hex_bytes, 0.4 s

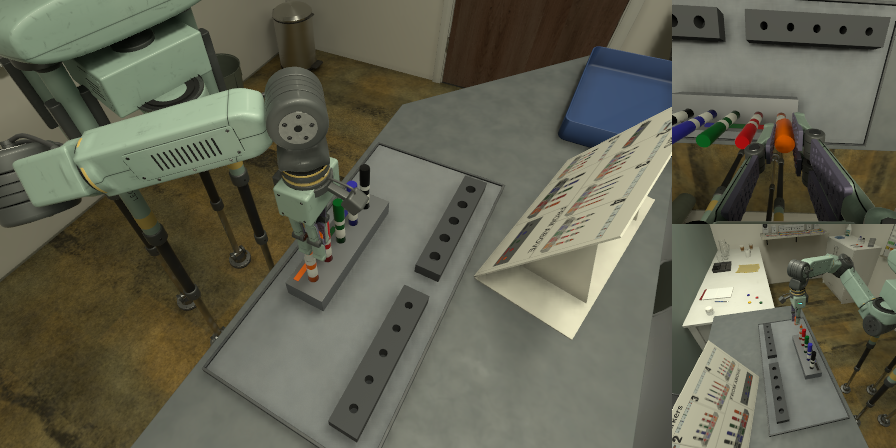R -58 523 384, 1 100 -1, -48 0 -88, 19. Base. Camera 707, -4 78 62, 100 5 0

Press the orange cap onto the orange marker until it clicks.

6F87CA7FA800800800ED6800800800
